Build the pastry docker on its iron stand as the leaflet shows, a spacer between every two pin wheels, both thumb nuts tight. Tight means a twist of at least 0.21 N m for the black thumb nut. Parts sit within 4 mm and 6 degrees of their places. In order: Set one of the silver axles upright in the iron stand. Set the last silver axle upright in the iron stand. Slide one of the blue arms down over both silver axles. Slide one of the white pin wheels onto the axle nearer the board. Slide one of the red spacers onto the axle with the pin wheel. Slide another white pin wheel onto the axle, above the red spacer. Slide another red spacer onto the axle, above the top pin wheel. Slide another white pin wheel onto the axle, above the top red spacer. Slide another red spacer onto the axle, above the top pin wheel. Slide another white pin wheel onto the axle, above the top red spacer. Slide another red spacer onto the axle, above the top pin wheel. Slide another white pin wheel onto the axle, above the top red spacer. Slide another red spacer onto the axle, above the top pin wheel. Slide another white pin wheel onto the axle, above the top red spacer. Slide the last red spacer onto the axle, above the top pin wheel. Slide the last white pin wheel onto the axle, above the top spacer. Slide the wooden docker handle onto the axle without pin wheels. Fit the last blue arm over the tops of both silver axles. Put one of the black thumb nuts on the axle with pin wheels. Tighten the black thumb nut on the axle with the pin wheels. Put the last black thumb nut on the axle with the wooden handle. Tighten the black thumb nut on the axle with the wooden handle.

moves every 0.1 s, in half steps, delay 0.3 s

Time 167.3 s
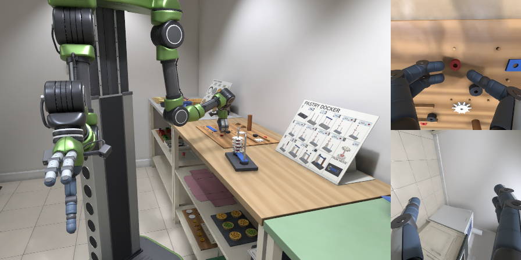C515 R445563357528545415515411457126t500425646i512574647m488574647e409569466 L542613649501600498478502598032t500525630i512476630m488476630e477572582

hold
hold
hold
Lt500502501
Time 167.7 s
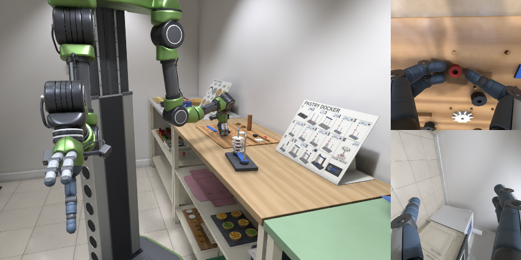C515 R445563357528545415515411457126t500425646i512574647m488574647e409569466 L542618649501600498478502598029t500523629i512477630m488477630e476572582

hold
Lt500496501i500505500m500505500
hold
Li500505500m500505500
Lt500496500i500505500m500505500
Lt500496500i500505500m500505500
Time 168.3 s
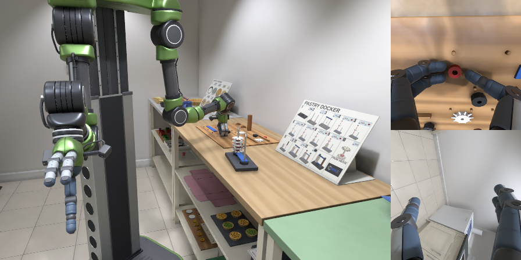C515 R445563357528545415515411457126t500425646i512574647m488574647e409569466 L542618649501600499478502598025t500521629i512479630m488479630e476572582

Lt500496500i500505500m500505500
Lt500496501i500505500m500505500
Lt500501501i500500501m500500501
Lt500499499i500501499m500501499
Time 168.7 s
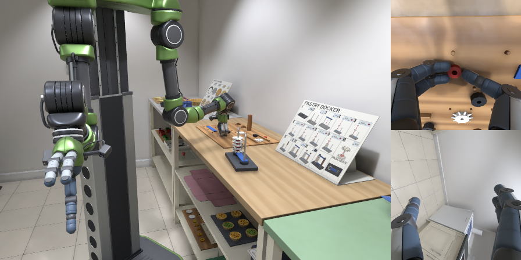C515 R445563357528545415515411457126t500425646i512574647m488574647e409569466 L542618649501600499478502598014t500516629i512485630m488485631e476572582

Lt500497498i500503498m500502498
L497498500
L497486500m500503499
L498468494500502500500
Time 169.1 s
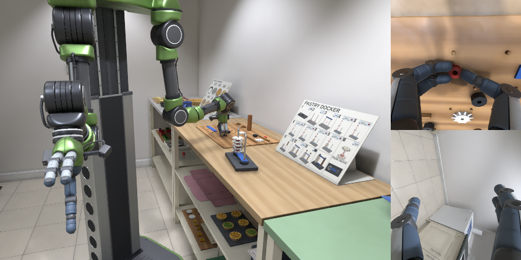C515 R445563357528545415515411457126t500425646i512574647m488574647e409569466 L542618649501600498478502598013t500516628i512486631m488486631e476572582

L501444487500506500500t500497499
L503432463500514500500
L505430432500528500500
L510436404502538499500
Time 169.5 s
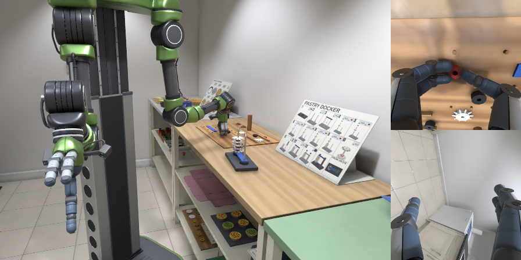C515 R445563357528545415515411457126t500425646i512574647m488574647e409569466 L542614648501600498479502598012t500515628i512486630m488486631e476572582

L513440387502546499500
L512444380502548499500
L511444379500550500500
L511446379500550500500
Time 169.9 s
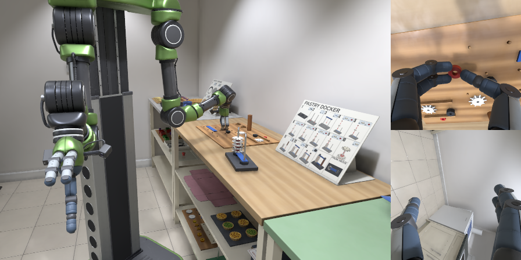C515 R445563357528545415515411457126t500425646i512574647m488574647e409569466 L544604636501600499496501600012t500515628i512486631m488486631e472572578

L511446379500550500500
L511446379500550500500
L514444379499550498500
L514446379499550498500
